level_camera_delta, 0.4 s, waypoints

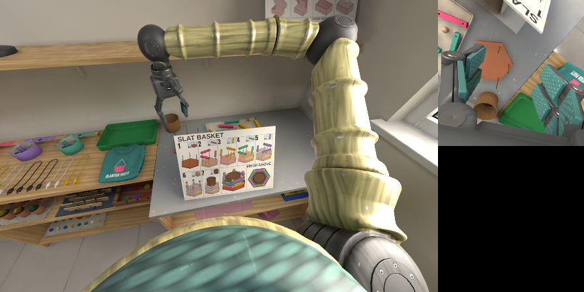R -177 335 483, 0 100 1, -87 0 -49, 75. Base. Head -20 47. Camera 657, 0 73 68, 100 0 0

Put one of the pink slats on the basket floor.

R554540531500464500451 B500500500
